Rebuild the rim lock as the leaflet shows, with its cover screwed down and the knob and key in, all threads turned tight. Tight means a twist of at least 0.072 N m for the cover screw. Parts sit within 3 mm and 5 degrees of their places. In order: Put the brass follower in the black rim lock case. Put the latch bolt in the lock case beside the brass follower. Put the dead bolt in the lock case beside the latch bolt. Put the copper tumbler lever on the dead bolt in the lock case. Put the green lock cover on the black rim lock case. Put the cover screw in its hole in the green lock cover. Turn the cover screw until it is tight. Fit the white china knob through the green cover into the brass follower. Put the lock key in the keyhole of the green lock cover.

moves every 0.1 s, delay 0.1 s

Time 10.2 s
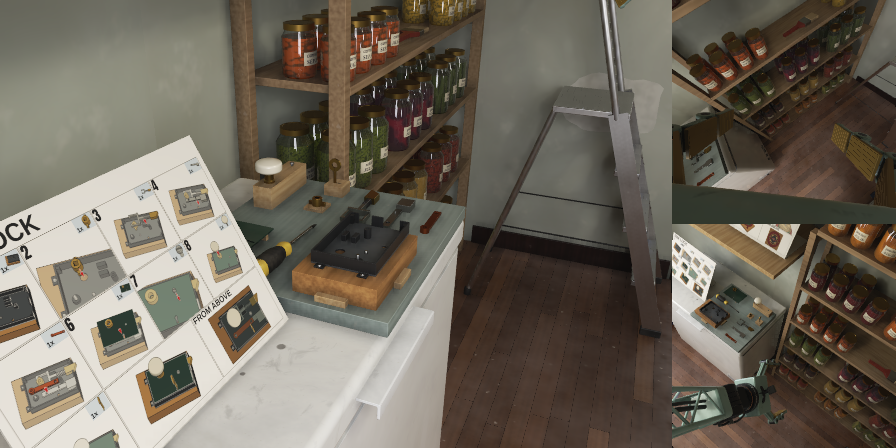C526 R635542616452576544586531540176e724375548

hold
R500501500
R500505500e500505500
R500510500e500511500
R500515500e501516499
R500519500e500520500
R500524500e498522501
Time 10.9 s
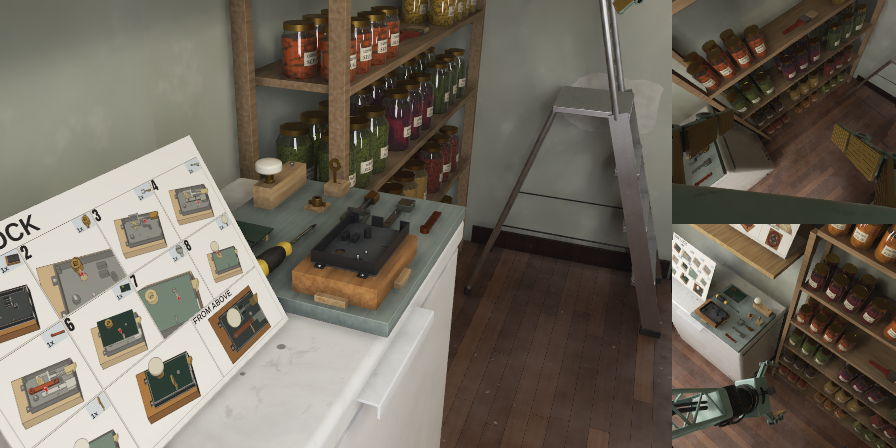C526 R635546616452576544586531540176e724379548

R500526500e496524503
R500525500e496523502
R500522500e499521501
R500521500e500521500
R500521500e500521500
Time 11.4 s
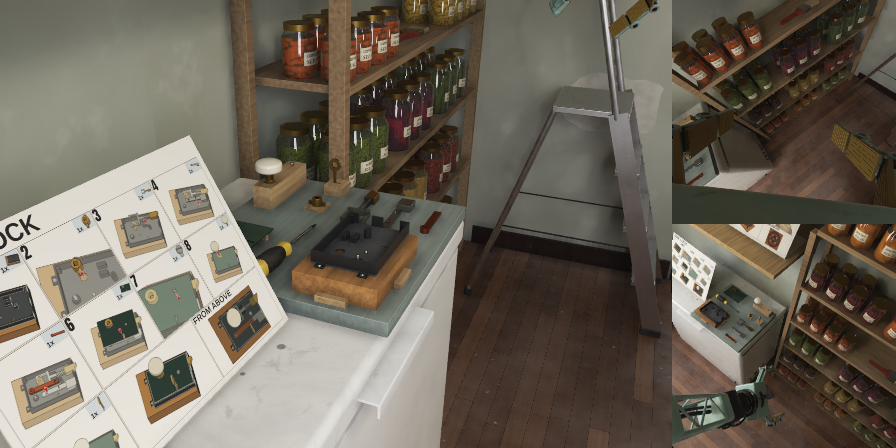C526 R635559616452576544586531540176e723391549

R500520500e501520499
R500520500e501520499
R500519500e501520499
R500521500e500521500
R500520500e501521500
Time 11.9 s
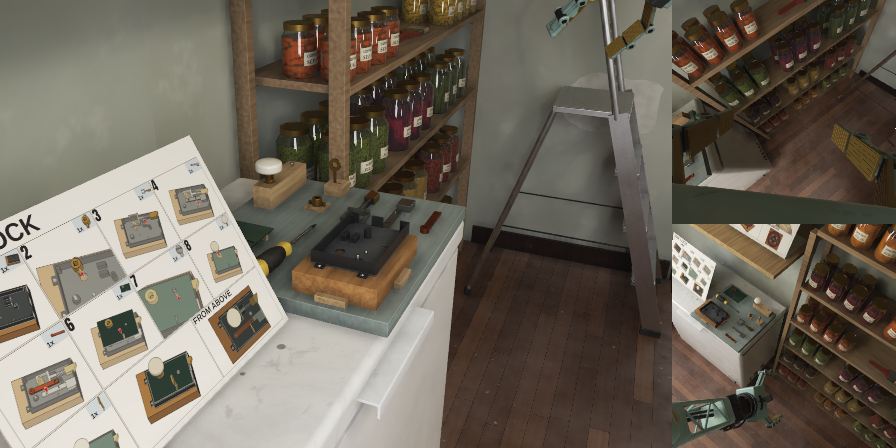C526 R635570616452576544586531540176e723402549

R500521500e500521500
R500521500e500521500
R500522500e500521500
R500521500e501521500
R500521500e500521500
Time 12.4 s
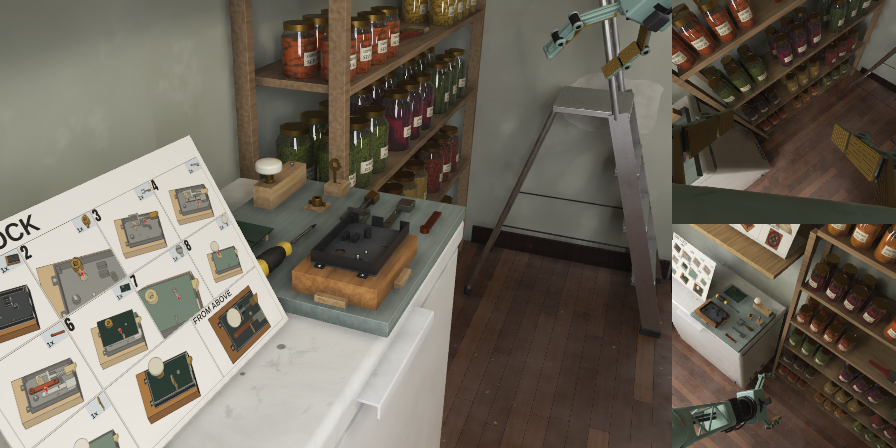C526 R635581616452576544586531540176e723413549

R500520500e501520499
R500521500e500521500
R500520500e501520500
R500521500e500521500
R500519500e502520499
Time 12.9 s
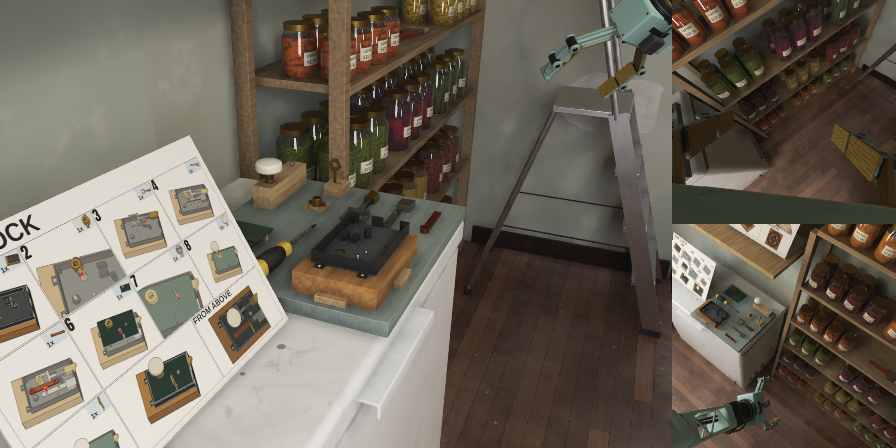C526 R635592616452576544586531540176e723424549

R500515500e506518496
R500509500e505513497
R500504499e502505499
R500501500
hold
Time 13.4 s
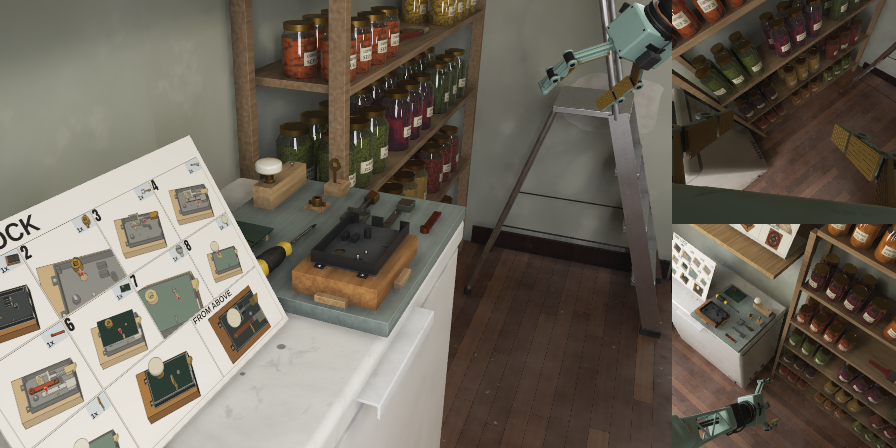C526 R635599616452576544586531540176e725432548

hold
hold
R497498497499499500500
R492495492499498501497
R483494485497495501500
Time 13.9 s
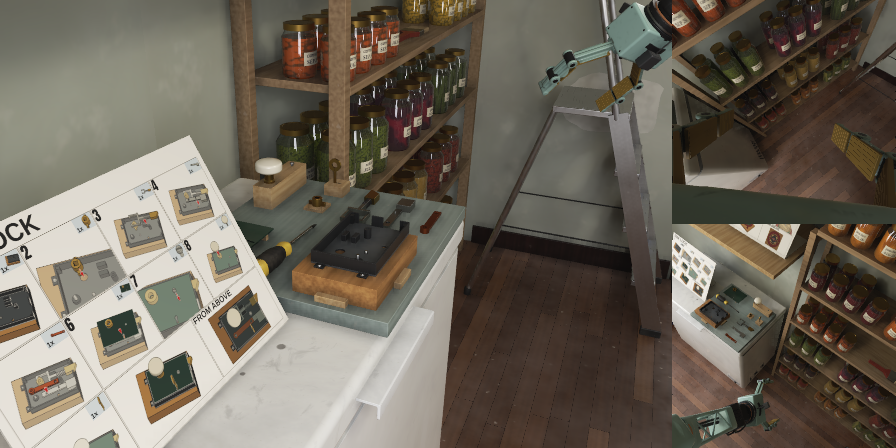C526 R634599616452576544586532540176e725432548

R473495478495493501479
R464496473495491500500
R457496468495490500477
R454498466496490499500
R454499466497490498482
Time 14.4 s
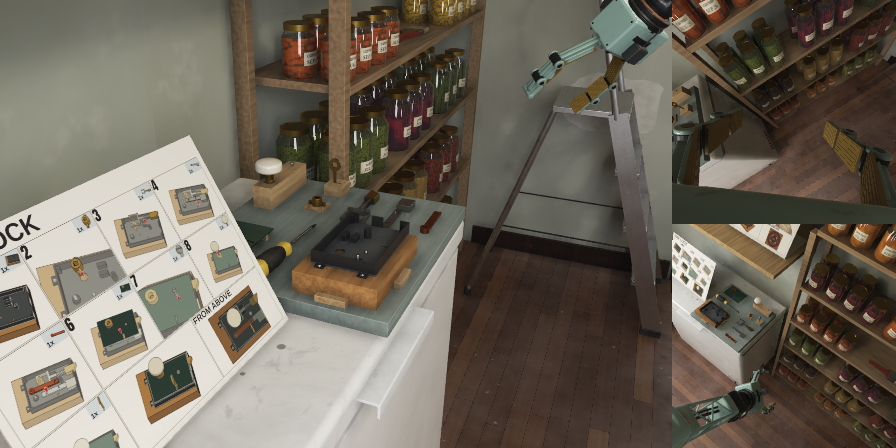C526 R619596604447578532580535548146e722432545

R453499466498490498500
R453499466499490499484
R455500465500491499500
R458502466500492499485
R467502473501494499500
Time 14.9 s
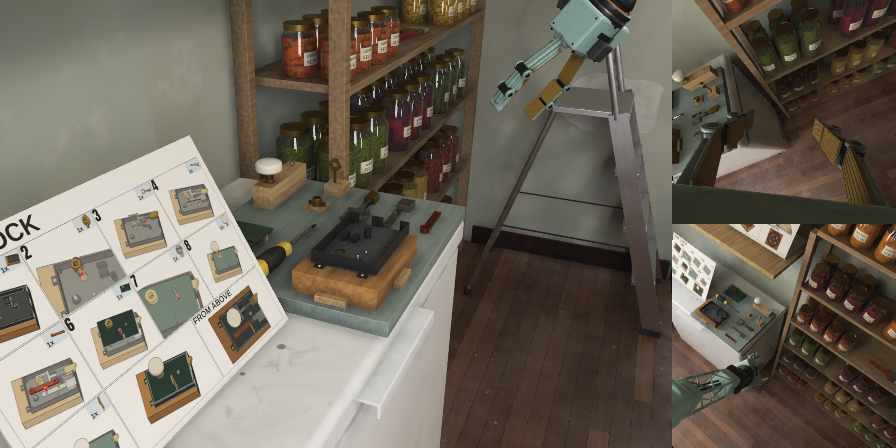C526 R596595588446582521573532560116e711436542

R478502481
R486502486501498501500
R488502487501498501500
R488502489
R489502491501499500500
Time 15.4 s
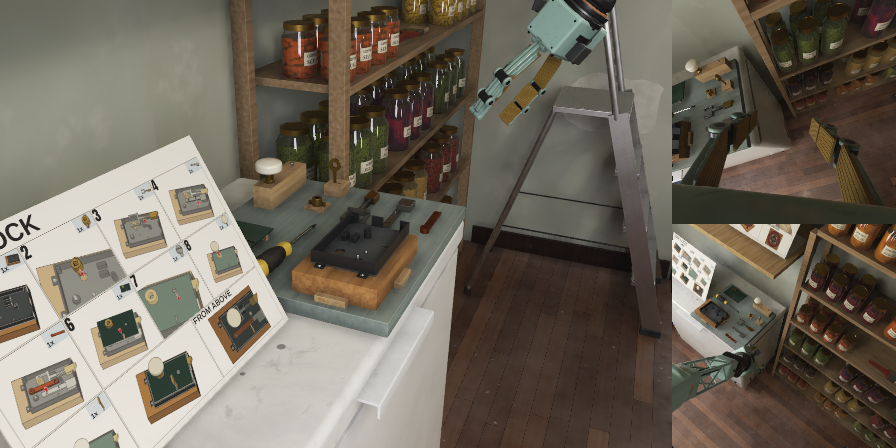C526 R584596579447583519569530566104e705439539

R489501490502498500500
R489501491502498500500
R481501488502498500489
R468502478503496499500
R457502470505495498479
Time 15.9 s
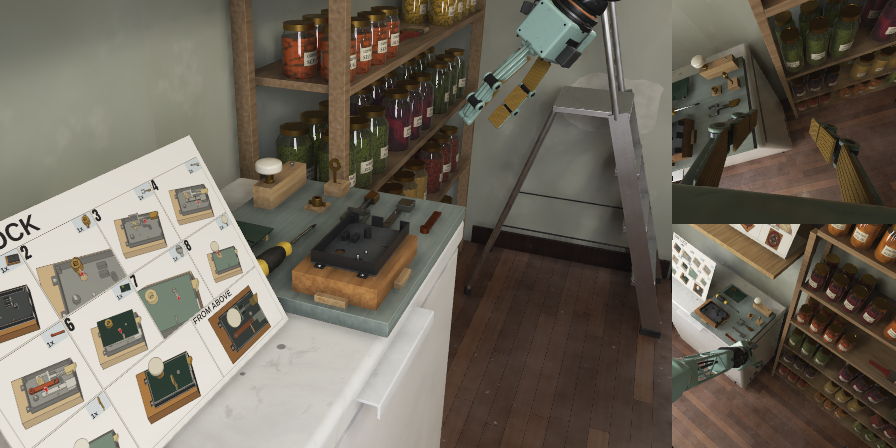C526 R577596574447583519567528568102e700441537

R454501469506495498500
R453500470506495500485
R453501471506495501500
R453502471507496502484
R453502471508496503500
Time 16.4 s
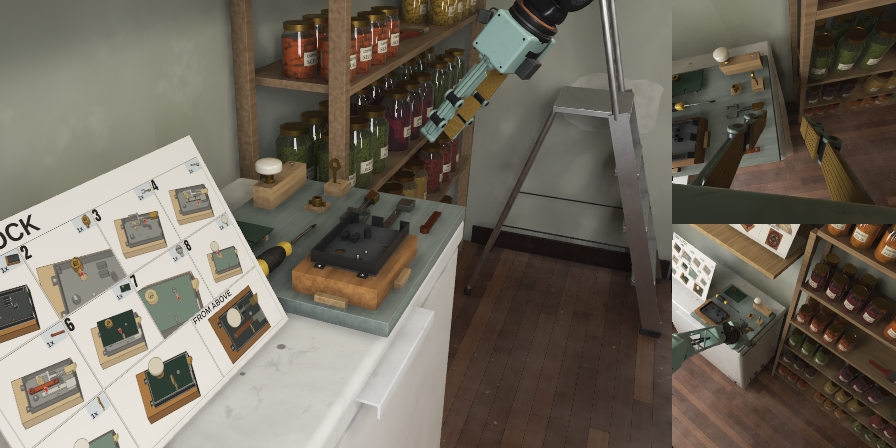C526 R553598558449583523562518576069e684449527

R453502470509497504485
R452502471509497505500
R452503471510498506500
R452504472510498507500
R455504473510499508500
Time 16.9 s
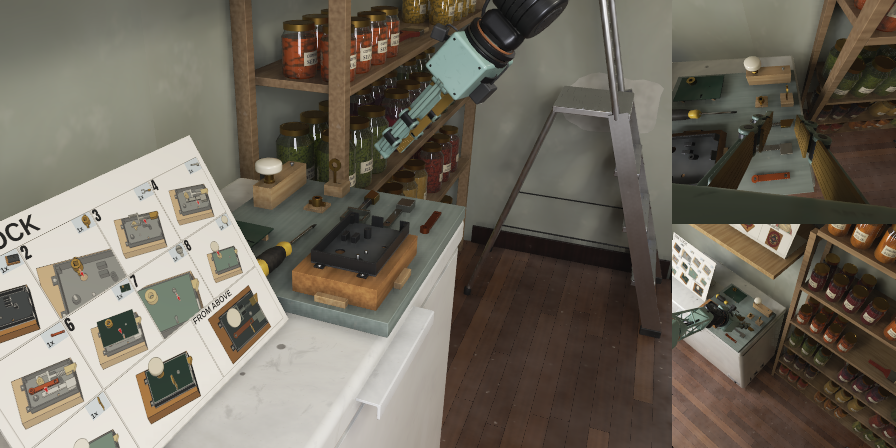C526 R528600542444577532557507581045e668462515

R460505478510499508500
R469506484509499508500
R480506492507499506500
R489503497504499505500
R496501500502500503500
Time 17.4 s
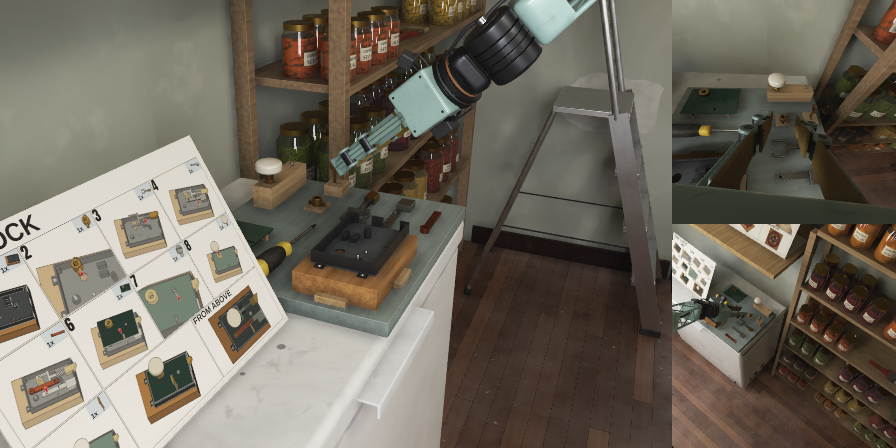C526 R510603531437565543556500583045e655475504

hold
hold
hold
R497504502
R494509505500499500495
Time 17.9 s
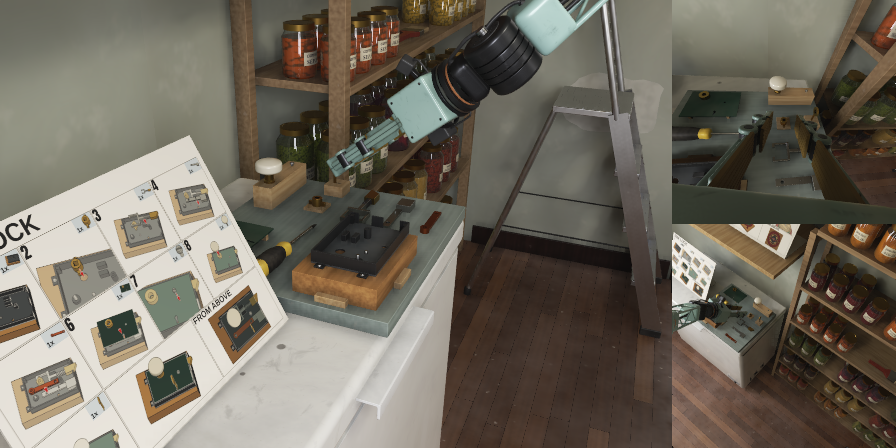C526 R509603531436563544556500583045e655476503

R488518509
R485524513500499500491
R481530515500499501500
R480529516500498501497
R483526513
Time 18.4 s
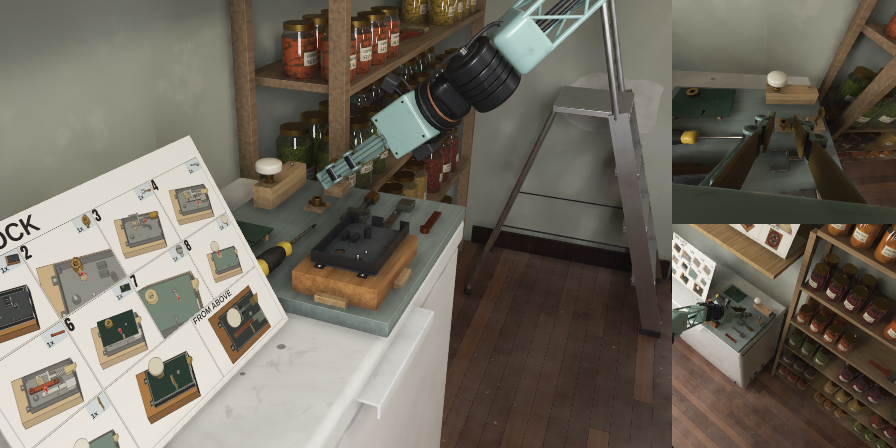C526 R503613537436563543555500583036e647484506

R486521511
R490514507
R493510504
R497504501
hold
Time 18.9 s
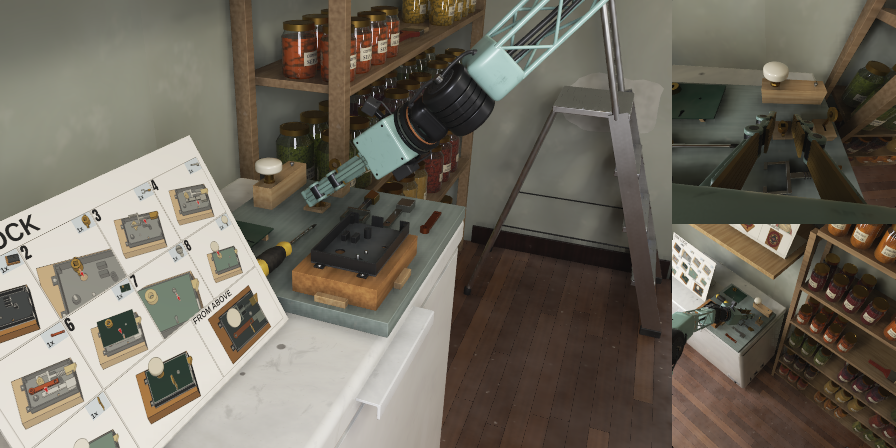C526 R496624542435563542554500584033e641494510

hold
R500500500500500501467
hold
hold
hold
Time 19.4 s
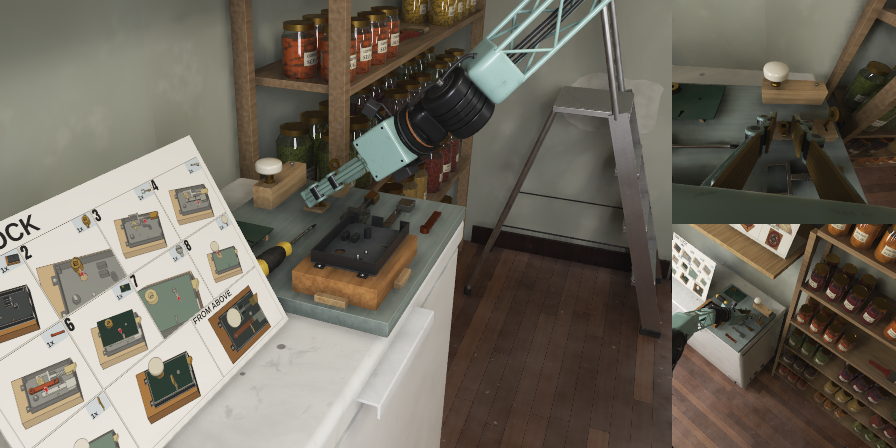C526 R495624542434562542554500584024e640494510

hold
hold
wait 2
R500495500
R501490499
R502485493
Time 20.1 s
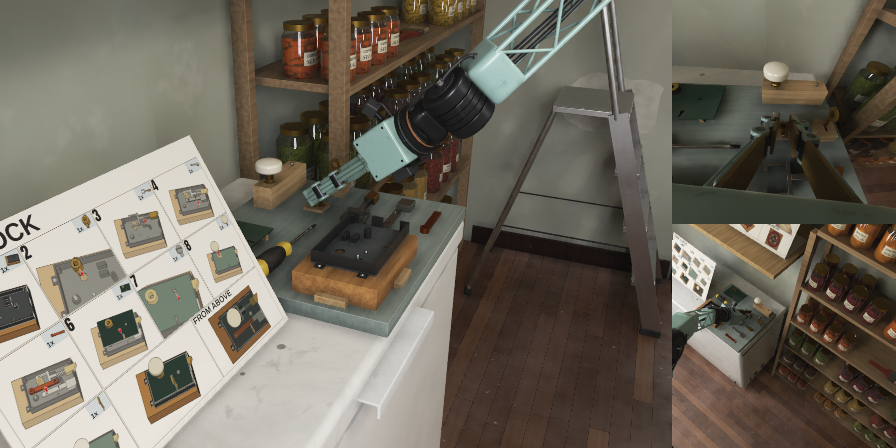C526 R495623542434562542554500584018e641494510

R503484484
R505482472
R507482462
R507484454
R507486451
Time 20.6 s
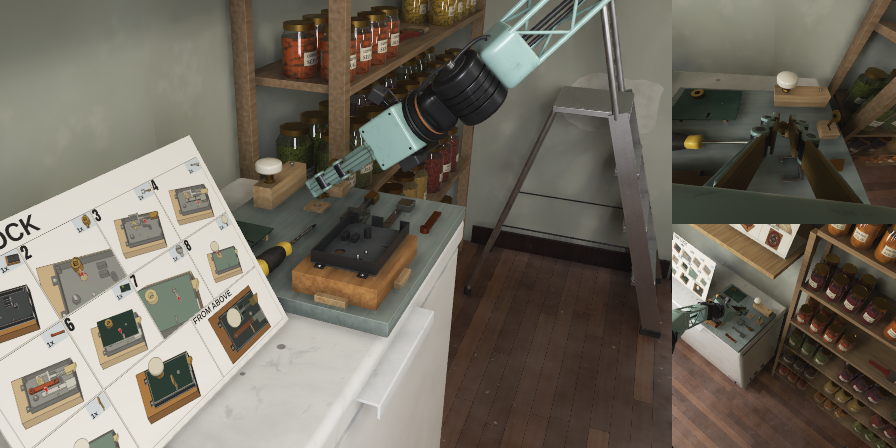C526 R498615531434562542554501584018e645488504

R508488450500501500500
R508489451
R508491450
R508492450
R509495450
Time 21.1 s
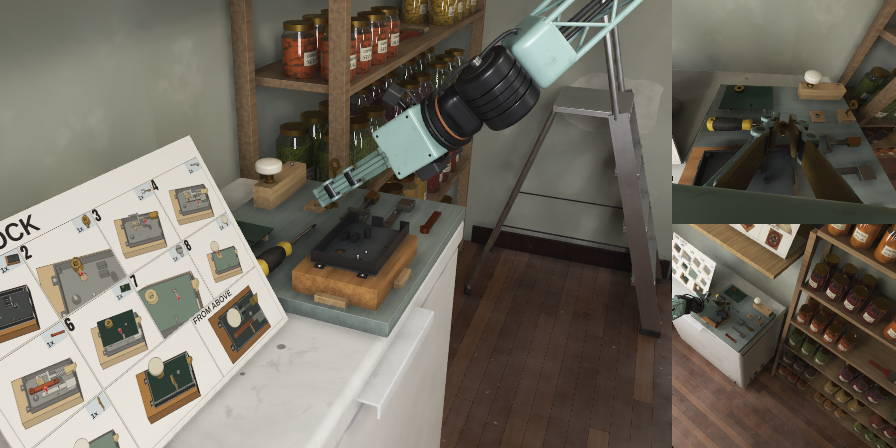C526 R502608504434562543555501584018e650485488

R508497453
R506501460500501500500
R505505470
R502513483
R501516494
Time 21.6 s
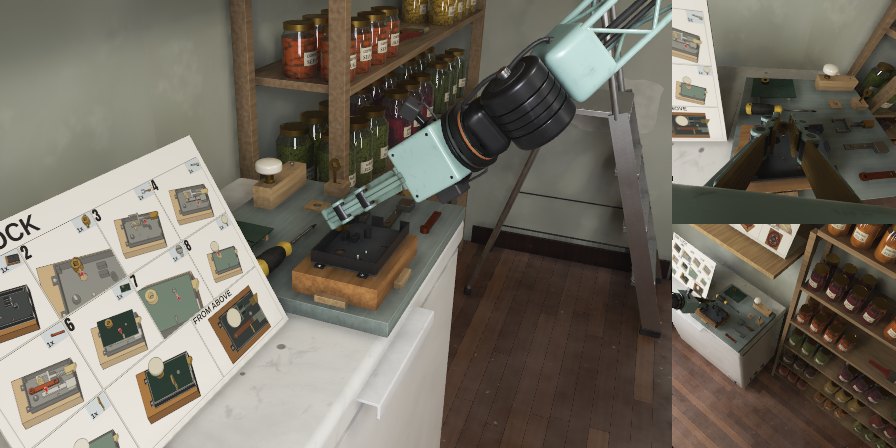C526 R506608481435562544556500583018e652487474

R499516499
R500511499
R501507500
hold
hold
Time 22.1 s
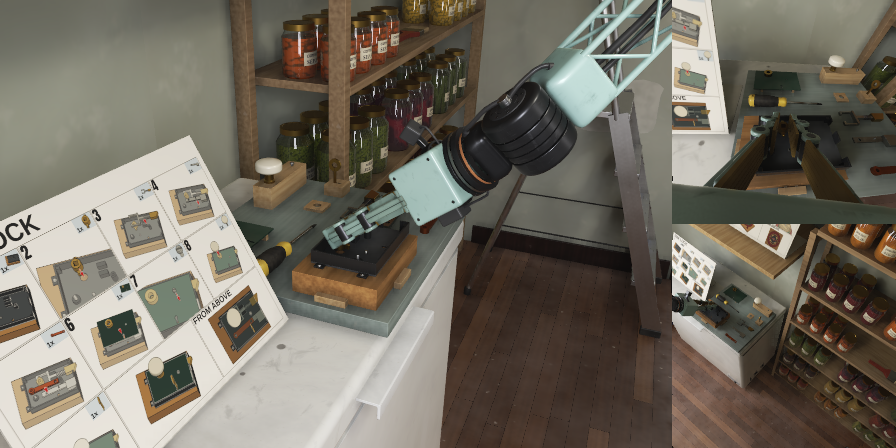C526 R506614480435562544556500583018e650490473

hold
hold
R499500500500499500500
R499501500
R499503500
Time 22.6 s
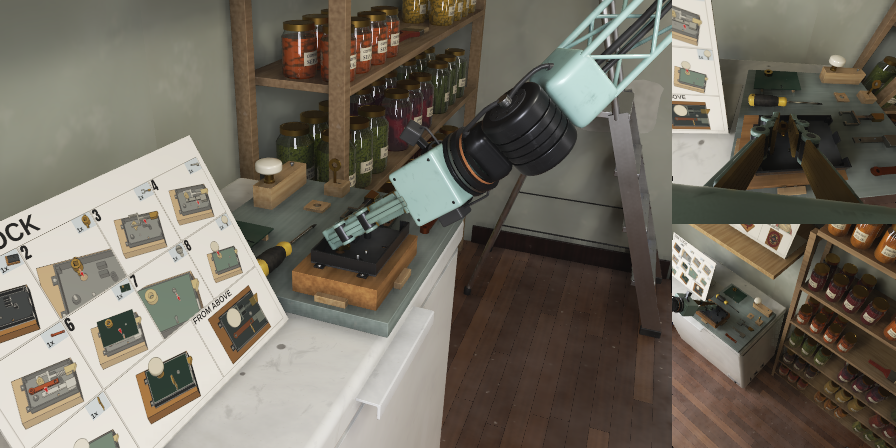C526 R506614480435562543555500583018e650490473

R500504500
R500504500
R500503500
hold
R500500500
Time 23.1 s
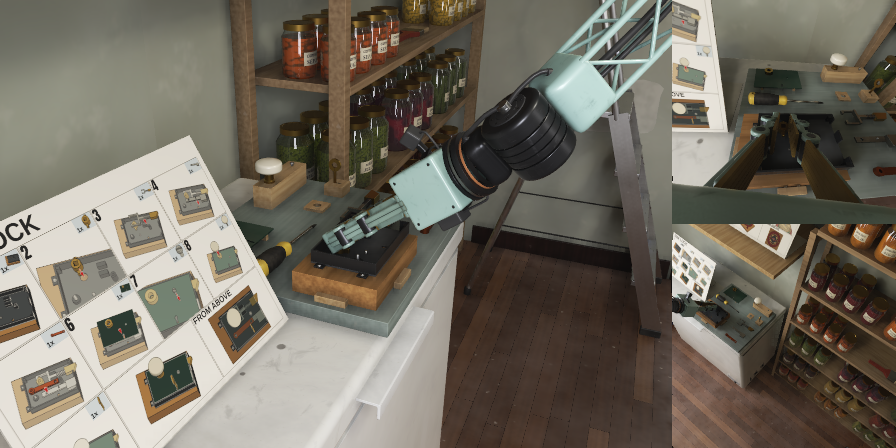C526 R506616480434562543555500584018e649491473

hold
hold
hold
hold
hold
R500500500500500500510
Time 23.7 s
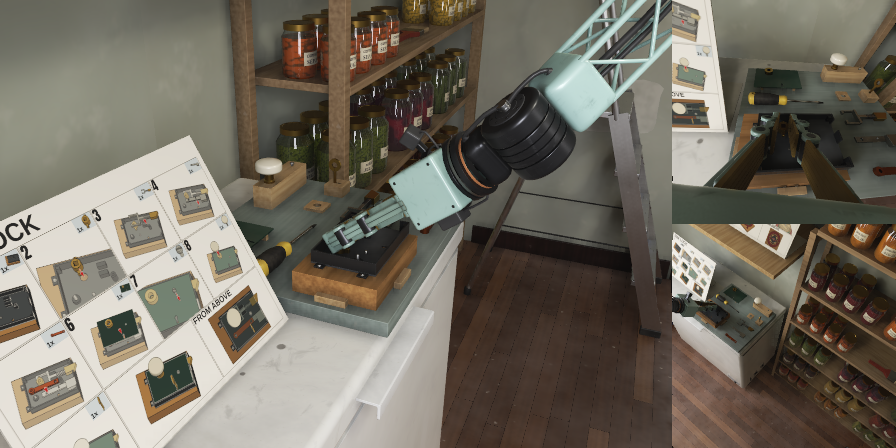C526 R506616480435562543555500584018e649491473

hold
hold
hold
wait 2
R502495499
R504490498
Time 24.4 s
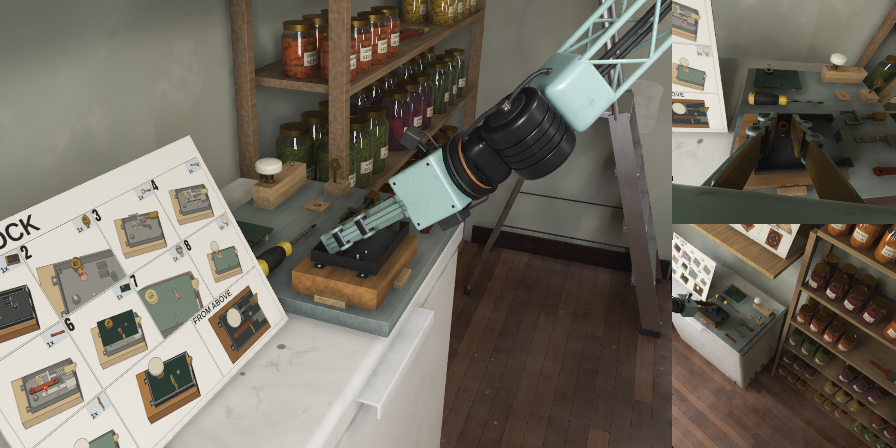C526 R506616480435562543555500584028e649491473

R508484501500499499500
R511482508500498499517
R513483521499498499500
R515488533499497499535
R514494545499497498500
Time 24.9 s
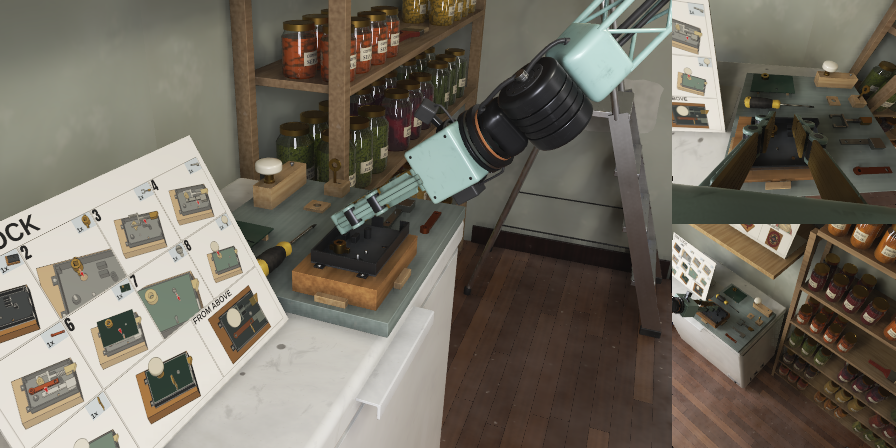C526 R511608485434563541552500585043e655482476

R515496550499497498530
R514500552499497498500
R514502553500497498523
R513504553500498498500
R512505553499498498523
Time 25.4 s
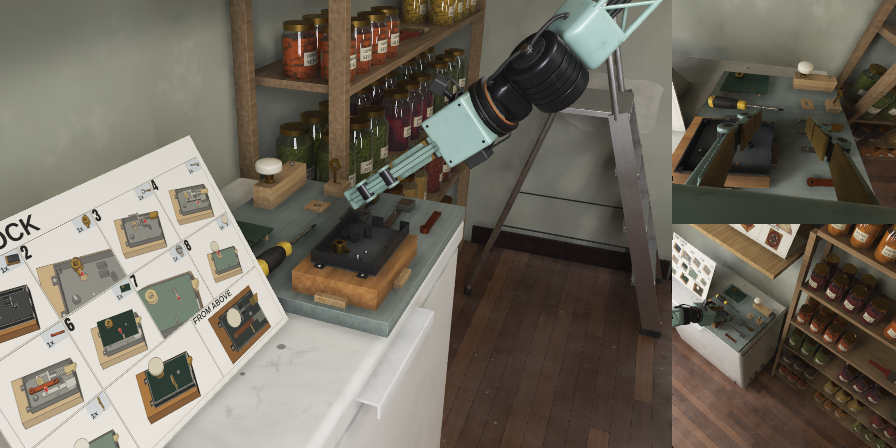C526 R519607512432564536547500589095e660472494

R511507552499497498500
R510509550500497498500
R508511544500498498500
R505511536500498499500
R502511524500498499500
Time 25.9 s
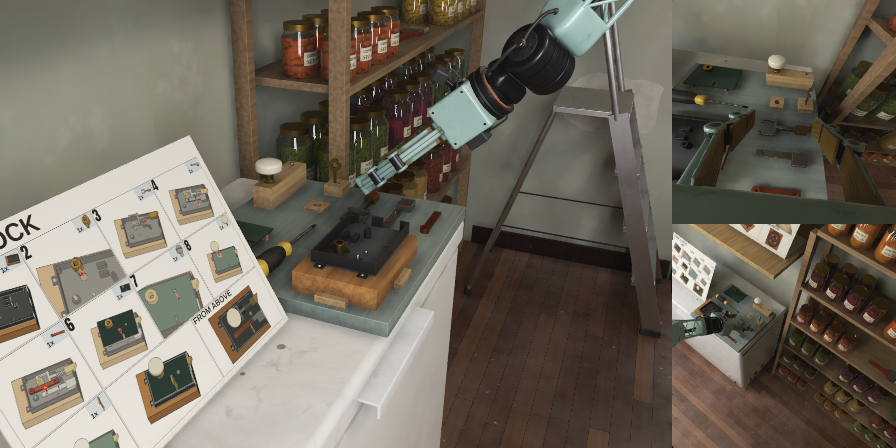C526 R524611537432566531542500591112e661468512

R500509513
R499505505
hold
R500500500
hold
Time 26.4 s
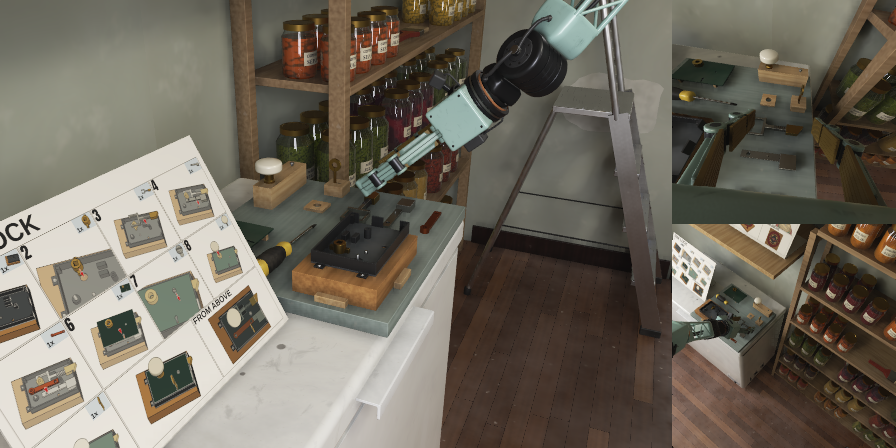C526 R524615543432567530540500592112e660470516

hold
R498503501
R496507502
R492513504
R490517506499501500496
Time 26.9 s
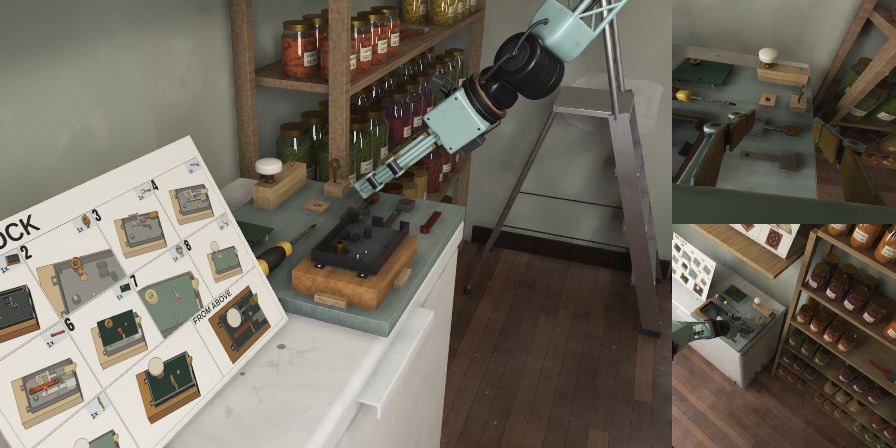C526 R523617543432567530541500591111e659471517

R489518506
R490515504
R493511502
R495507502
hold
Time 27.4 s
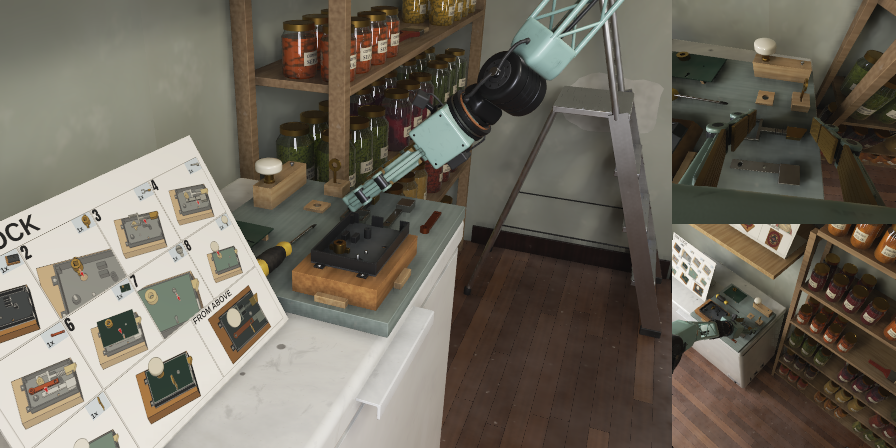C526 R518625546433568530541500591108e652478518

R499501500
hold
hold
R500500500500500500460
R500500500500500500460
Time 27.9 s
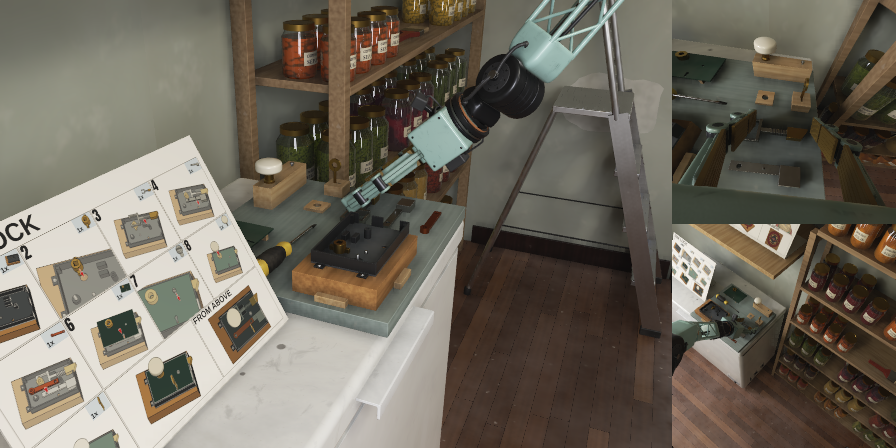C526 R517625546433567530541500591108e652479518

R500500500500500500460
R500499500500500500460
R500499500500500500490
R500499500500500500490
R500500500500500500490
hold
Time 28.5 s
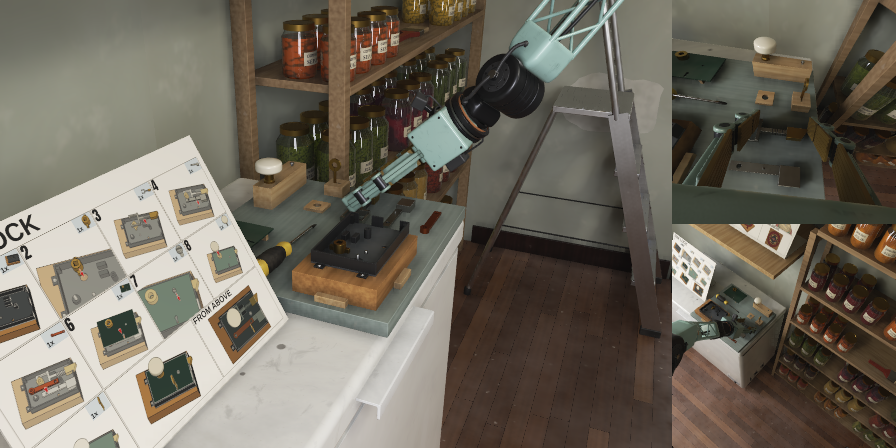C526 R517625546433567530541500591095e652479518

hold
hold
hold
R500494500
R500487498
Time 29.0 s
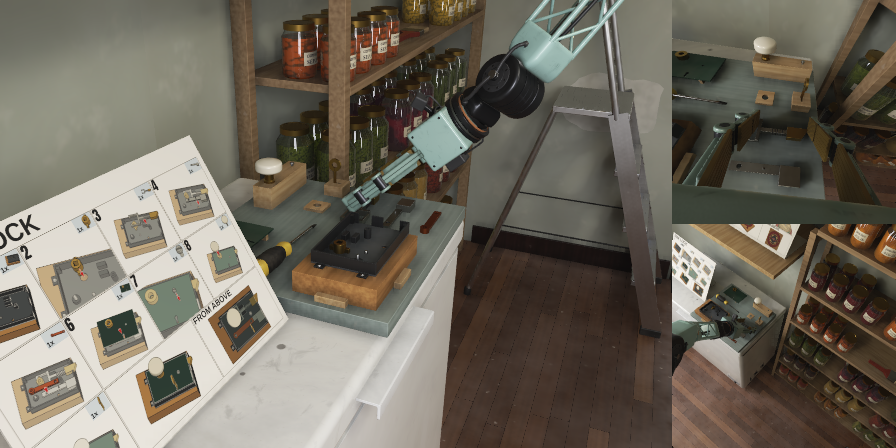C526 R517625546433567530541500591095e652479518

R500476491500500500500
R498469482
R496468468
R495472457
R493479449
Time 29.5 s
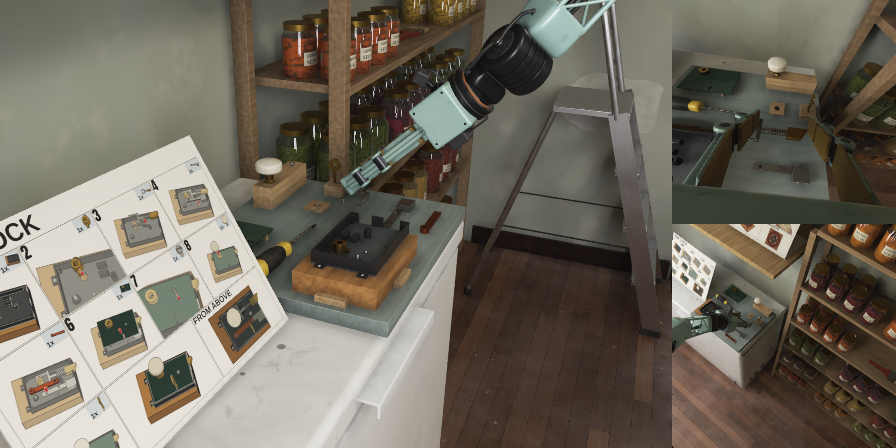C526 R516611536433568530541501591095e657472514

R493484446
R492491445500500500500
R492496446
R493502451
R495506460
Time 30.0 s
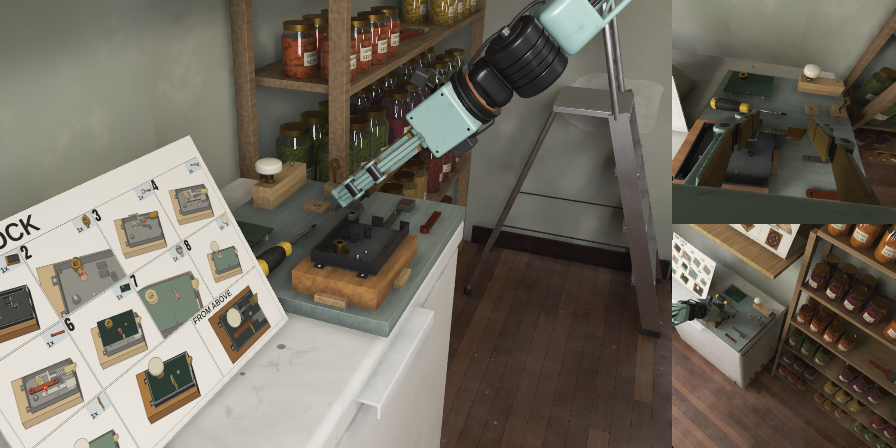C526 R512606507434568531542499591095e658472497

R496510476
R498511490
R499507498
hold
hold
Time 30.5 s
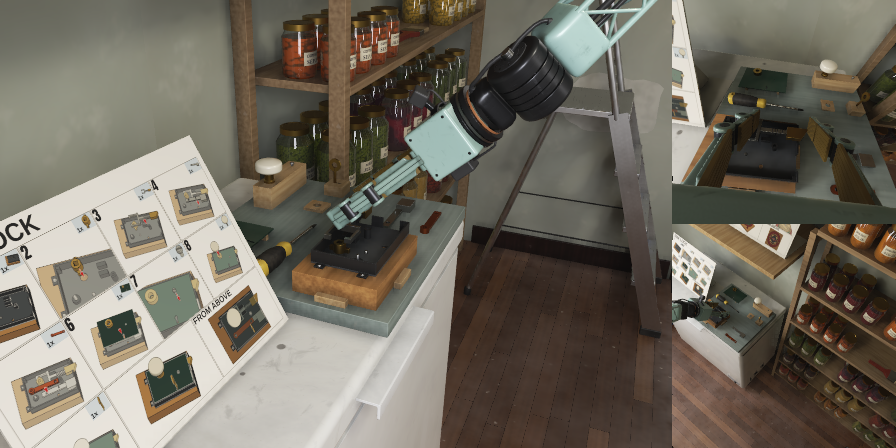C526 R511610498433567531542500591095e656477490

hold
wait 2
R501501499
R501503499
R500504500
R500505500
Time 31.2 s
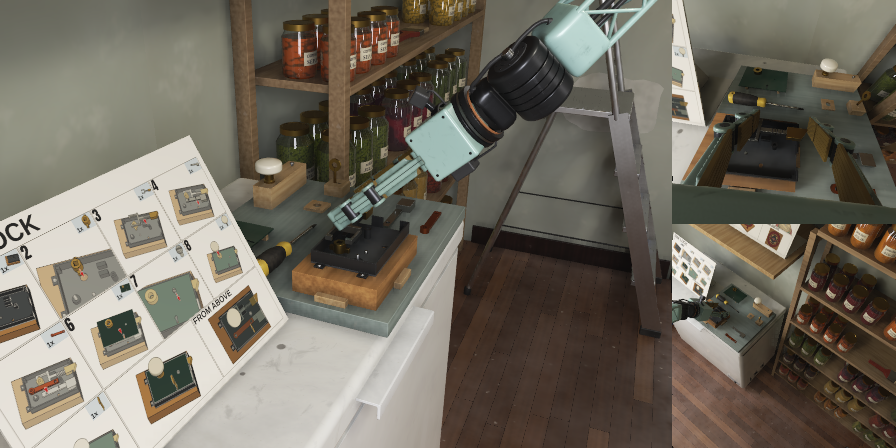C526 R511611498433568530541500591095e656477490

R500500500
hold
hold
R500499500
hold
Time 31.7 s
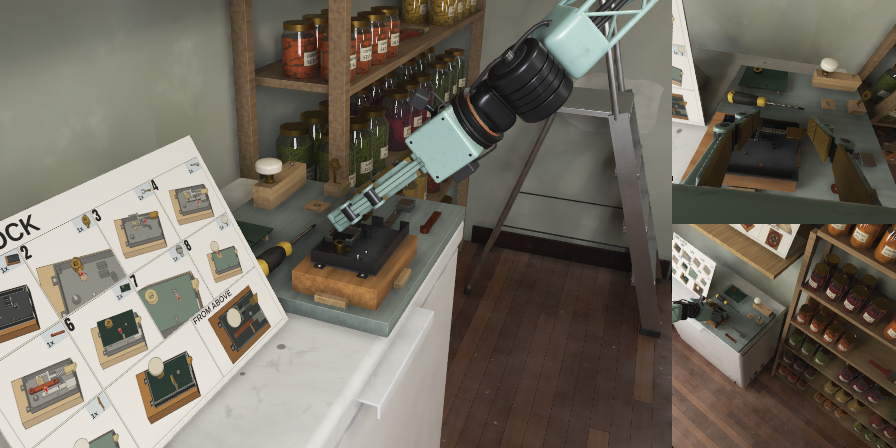C526 R511611498433568530541500591095e656477490

hold
R500498500
R500497500
R500497500
hold
hold
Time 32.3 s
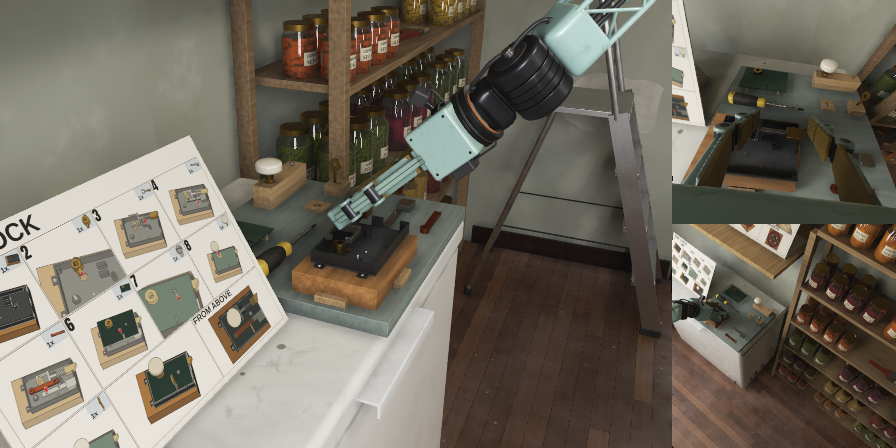C526 R511610498433568530541500591095e656477490

hold
R501500500500500501500
R501501500501500502500
R500502500501500502500
R499504500
R500505500
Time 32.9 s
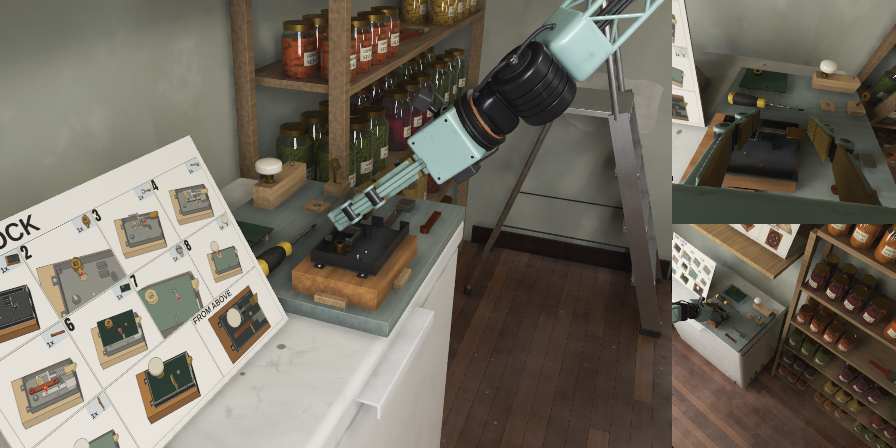C526 R511611498431566531541500591095e656477490

R500505500
R500505500
R500505500
R501504500
R501504500
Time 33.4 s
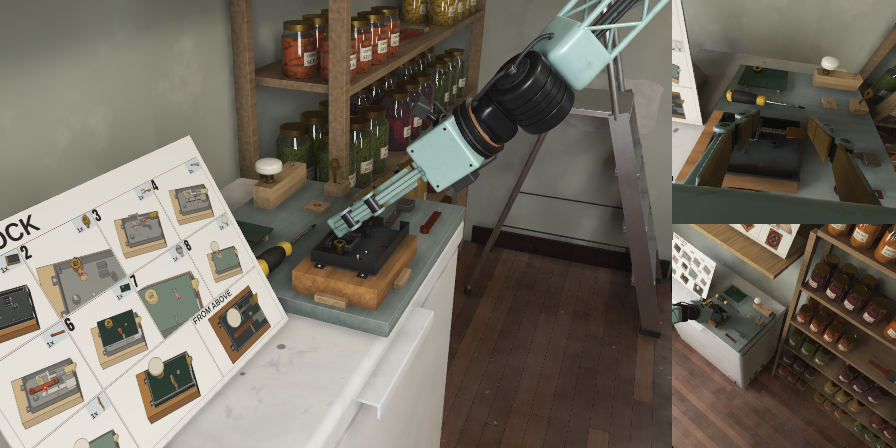C526 R511614498431566531542500591095e654478490

R500504500
R500505500
hold
hold
hold
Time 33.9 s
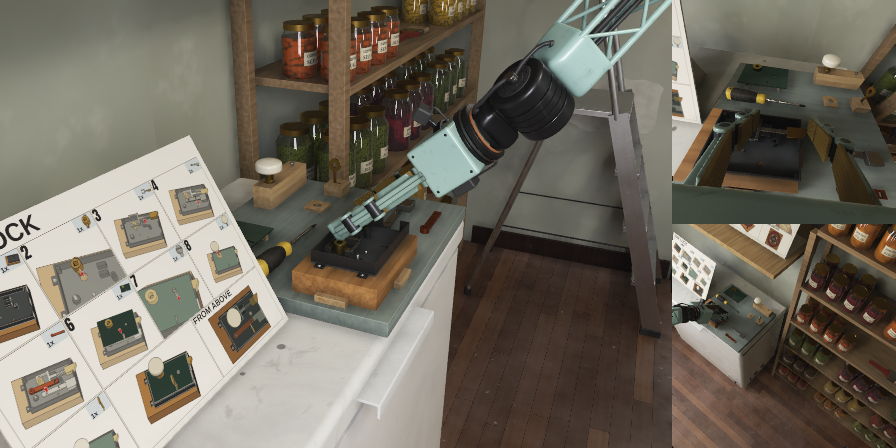C526 R511616498431565531541500591095e654479489

R500501501500500500510
R500501501500500501506
R500501500
hold
hold
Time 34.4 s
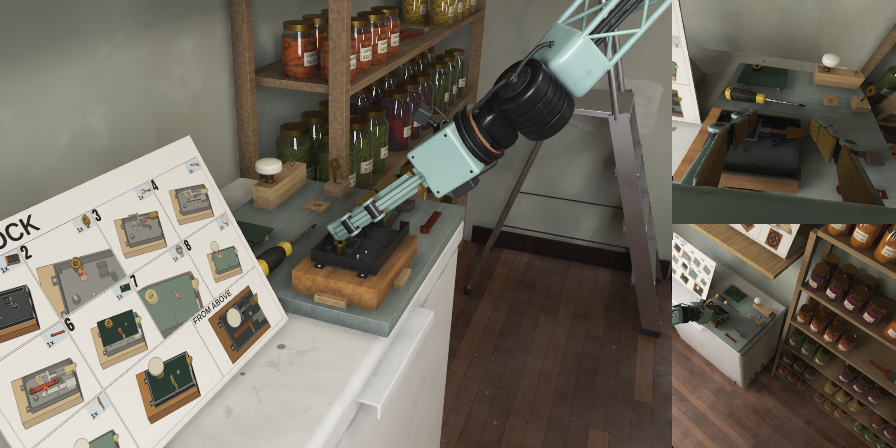C526 R511616498431565531542501591101e654480490

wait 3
R502496499
R504491499
R508486501
R512486506500500499489
R519488516
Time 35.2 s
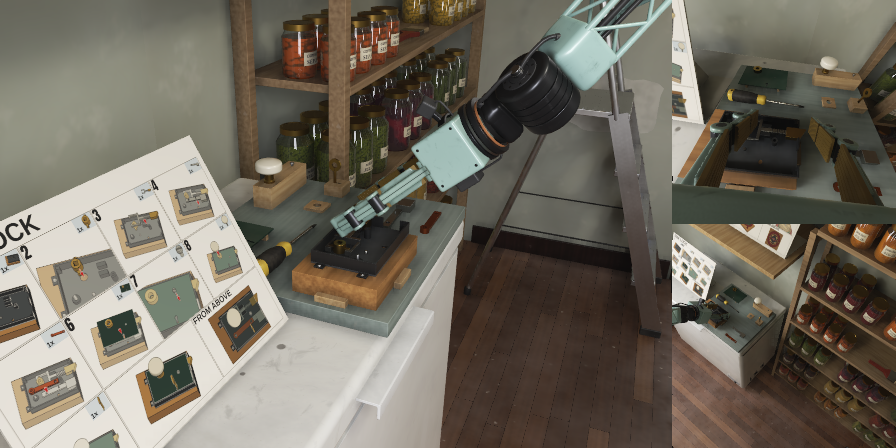C526 R513613498431565531541501591101e656477490

R525490526500500499477
R529494534499500498500
R531497538499500498481
R532499541
R532502541500500498486
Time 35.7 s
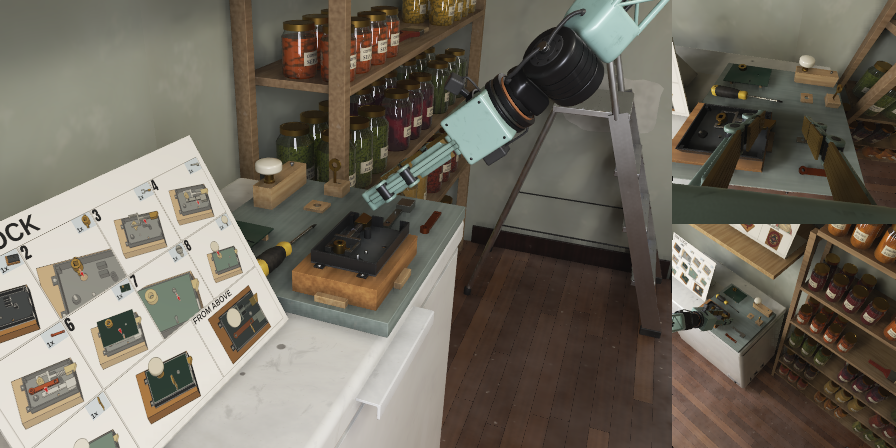C526 R526608512431566530541501591069e664466498

R530504542
R528506542500501498500
R524508537500501498500
R518510530
R510512519500501498500
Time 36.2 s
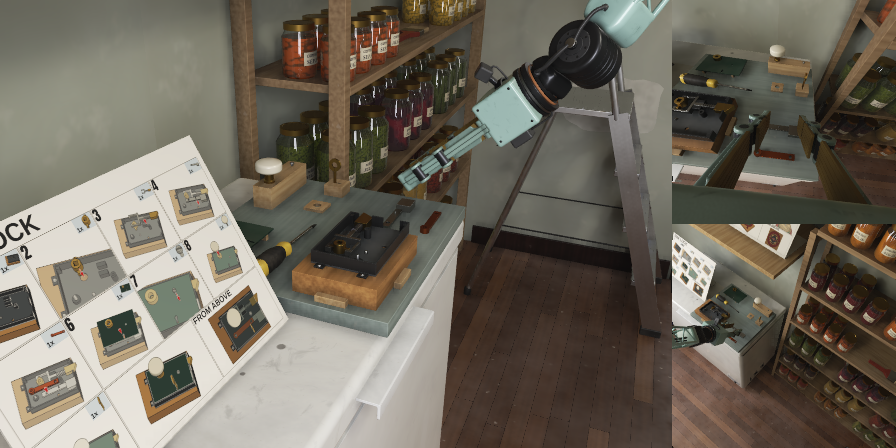C526 R542610533432567529540501592055e671459511

R504510511
R500506504
hold
hold
hold
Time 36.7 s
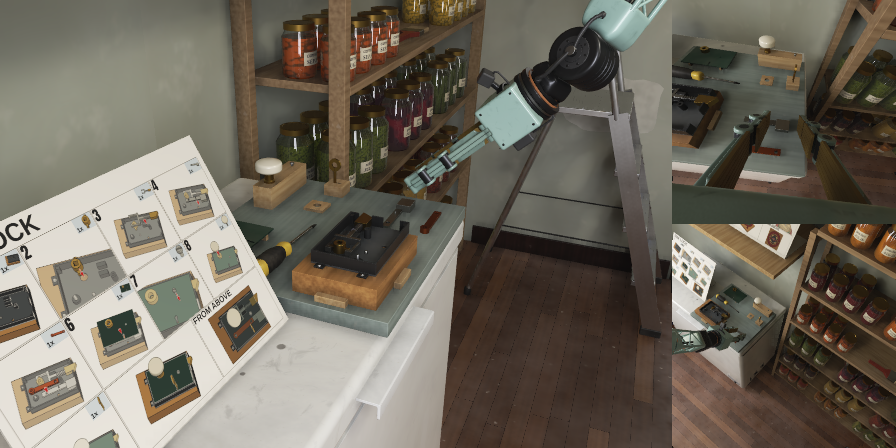C526 R544614539433568529541501591055e670460514

R498503500500500500497
R496507501500500500494
R493513503
R490517504501500500497
R489518505
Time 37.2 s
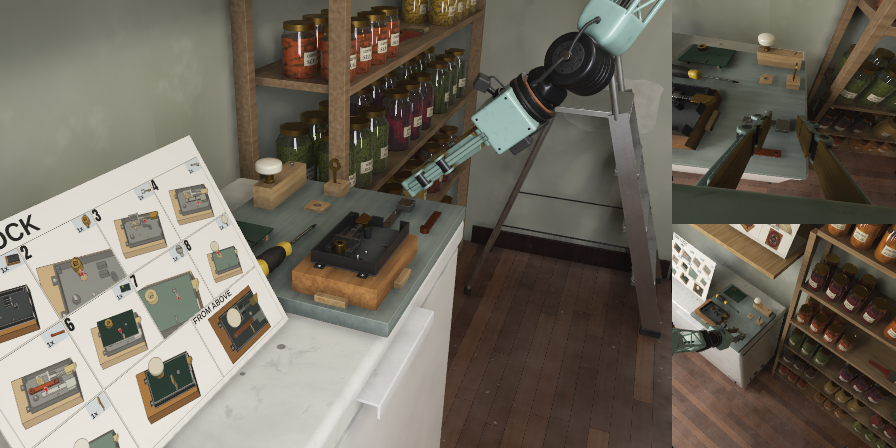C526 R543616539433569530541500591049e667462515

R490516504
R493510503
R495508502
R498503502
hold
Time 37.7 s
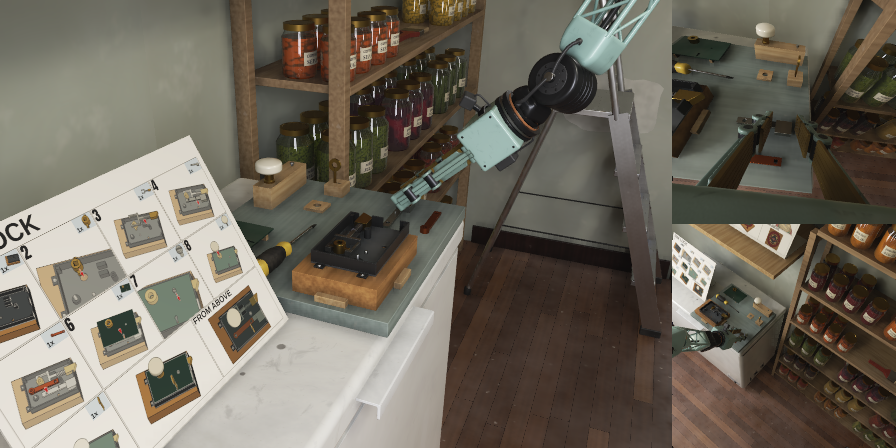C526 R538624541434569530541499591046e661469515

hold
hold
R500500500500500500460
R500500500500500500460
R500500500500500500460
hold
